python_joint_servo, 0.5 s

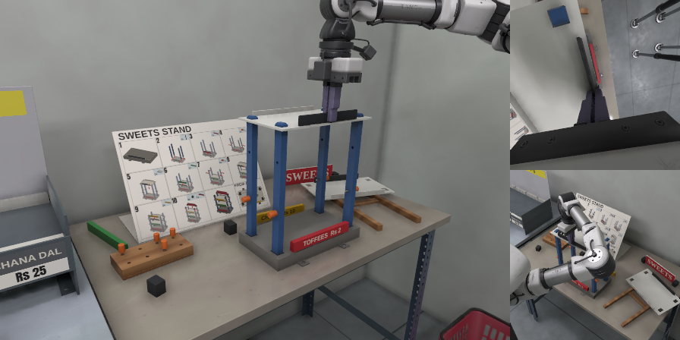R joints 57 110 -76 119 -66 91 155, 638 53 337, 1 1 -100, -100 0 -1, 3. Torso joints 663. Base. Camera 109 634 457, 77 -56 -31, -58 -81 1
arm.servo_j([0.987, 1.918, -1.332, 2.070, -1.160, 1.590, 2.704])
arm.gripper.move(0.003)
torso.move(0.663)
base.move(0.000, 0.000, 0.000)

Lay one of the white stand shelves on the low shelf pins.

arm.servo_j([0.972, 1.813, -1.526, 2.157, -1.354, 1.460, 2.752])
arm.gripper.move(0.000)
